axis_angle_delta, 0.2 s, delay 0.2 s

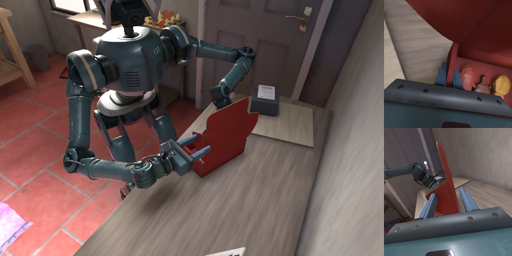R 525 -55 165, 2 100 -1, 100 -2 0, 55. L 508 160 31, 58 -3 -81, -3 -100 1, 9. Base. Camera 947 -454 742, -57 49 -66, 64 77 2

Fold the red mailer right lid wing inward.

right position: 1.3 3.6 -0.1; rotation: 0.17 0.07 -0.98 0.4; gripper: 5.1
left position: 0.0 0.1 -1.1; rotation: 0.45 0.58 0.68 0.8; gripper: 0.6
base: 0.0 0.0 0.0
